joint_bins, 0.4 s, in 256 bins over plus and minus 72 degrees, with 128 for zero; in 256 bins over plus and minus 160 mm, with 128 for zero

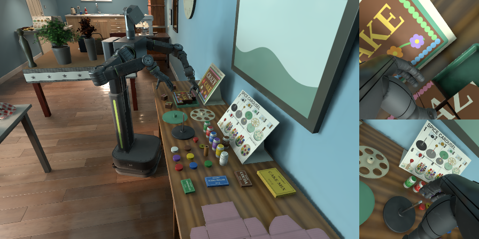R joints 126 104 -114 134 -108 72 -148, 392 -380 288, 0 0 -100, 100 0 0, 81, tips 13 -10 103, 18 89 104, 3 90 105, -11 90 102, -24 88 86. L joints 80 21 -107 85 58 -68 94, 548 63 68, -24 -8 -97, -92 -31 25, 45, tips 13 -10 104, 20 -68 105, 5 -68 106, -8 -35 48, -18 -35 44. Torso joints 774. Base. Camera 671 -1563 806, -12 84 -53, 99 16 2

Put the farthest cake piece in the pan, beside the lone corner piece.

128 128 128 128 128 128 128 255 128 128 128 128 128 128 128 128 128 128 128 128 128 128 128 138 151 123 148 130 127 151 160 128 128 128 128 128 128 128 128 128 128 129 132 129 129 130 127 128 128 128
